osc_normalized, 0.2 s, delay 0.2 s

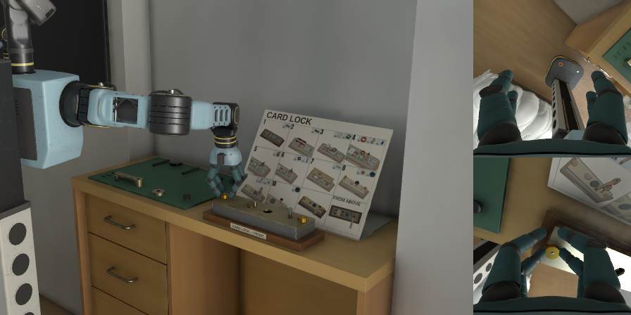R 308 -474 72, 6 1 -100, 17 -98 0, 15, tips 19 -16 131, 19 16 131, -19 17 132, -19 -17 131. L 299 300 257, 0 0 -100, 39 -92 0, 112, tips 19 66 131, 19 -66 131, -19 -66 131, -19 66 131. Base. Camera -1067 -1218 613, 85 44 -27, 46 -89 0

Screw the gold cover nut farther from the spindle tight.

[0.001, -0.003, -0.001, 0.000, 0.000, 0.000, 0.37, 0.000, -0.031, 0.000, 0.000, 0.031, 0.000, 0.000, 0.047, 0.015, 0.000, -0.048, 0.009, 0.000, -0.002, 0.000, 0.000, 0.000, 0.000, -1.00, 0.000, 0.000, 0.000, 0.000, 0.000, 0.000, 0.000, 0.000, 0.000, 0.000, 0.000, 0.000, 0.000, 0.000, 0.000]
